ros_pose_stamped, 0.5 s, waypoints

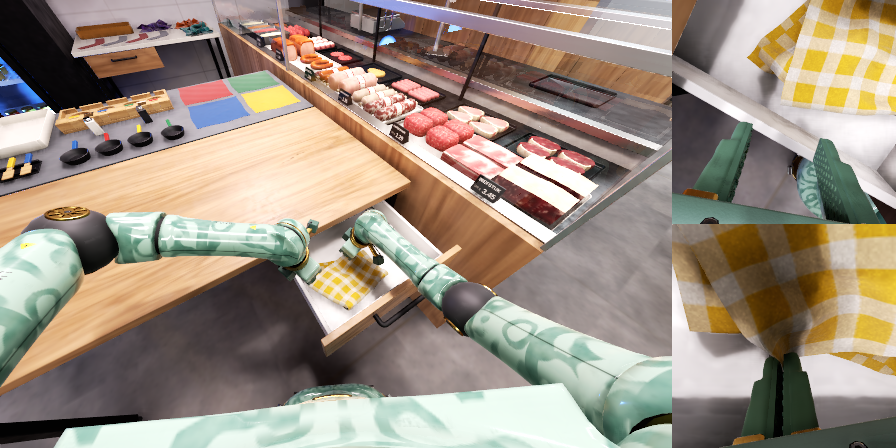R 550 -74 681, 20 25 -95, -74 67 2, 2. L 431 61 787, 18 -6 -98, -69 -72 -8, 48. Base. Head -4 52. Camera 148 -5 1351, 62 -4 -78, -7 -100 0
right_pose: {position: {x: 0.5504, y: -0.0740, z: 0.6808}, orientation: {x: -0.400, y: 0.902, z: 0.073, w: 0.145}}
right_gripper: {position: 0.0023}
left_pose: {position: {x: 0.4307, y: 0.0614, z: 0.7865}, orientation: {x: -0.922, y: 0.376, z: -0.093, w: 0.006}}
left_gripper: {position: 0.0483}
base: {forward: 0.0000, left: 0.0000, turn_left: 0.000}
head: {pan: -0.071, tilt: 0.901}

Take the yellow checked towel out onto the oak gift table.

right_pose: {position: {x: 0.5190, y: -0.1018, z: 0.7230}, orientation: {x: -0.347, y: 0.928, z: 0.057, w: 0.124}}
right_gripper: {position: 0.0000}
left_pose: {position: {x: 0.4307, y: 0.0613, z: 0.7863}, orientation: {x: -0.922, y: 0.376, z: -0.093, w: 0.006}}
left_gripper: {position: 0.0488}
base: {forward: 0.0001, left: 0.0000, turn_left: 0.000}
